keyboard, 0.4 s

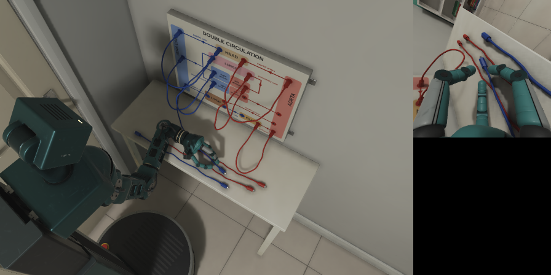R 6 1222 584, 71 57 -42, -49 82 29, 30, tips 0 -23 153, 20 12 153, -20 12 153. Base. Camera 1262, -2 87 50, 100 2 0

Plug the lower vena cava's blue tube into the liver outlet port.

> d10 f6 s5 x12 thumb 0 2 -1 index -3 -1 -1 middle 3 -1 -1
